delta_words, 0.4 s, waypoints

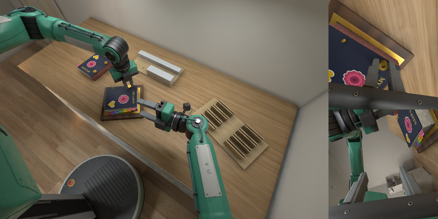R -95 490 280, -90 9 43, 1 98 -18, 60. L -186 590 466, 0 100 -1, 88 1 47, 16. Base. Camera 659, -2 87 49, 100 3 0

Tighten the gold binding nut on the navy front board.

R right 0 L left 1 near 1 cw 48 tipright 1 close 3 B500500500
